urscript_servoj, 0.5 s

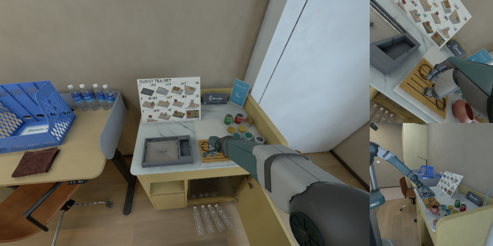R joints -63 29 106 9 -2, 313 532 70, 1 -1 -100, 43 90 -1, 23, tips 15 27 125, 23 66 125, 7 66 125. Torso joints 630. Base. Head 60 45. Camera -19 246 695, 35 62 -70, 87 -50 0
servoj([-1.1032, 0.5047, 1.8456, 0.1488, -0.0291])
rq_move(193)
set_thumb([0.015, 0.027, 0.125])
set_index([0.023, 0.066, 0.125])
set_middle([0.007, 0.066, 0.125])
set_torso([0.630])
set_base([0.000, 0.000, 0.0000])
set_head([1.0493, 0.7785])

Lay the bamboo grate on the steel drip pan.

servoj([-1.1052, 0.5392, 1.8024, 0.1666, -0.0310])
set_thumb([0.015, 0.027, 0.124])
set_middle([0.007, 0.065, 0.125])
set_base([0.063, 0.000, 0.0066])
set_head([1.0467, 0.7789])
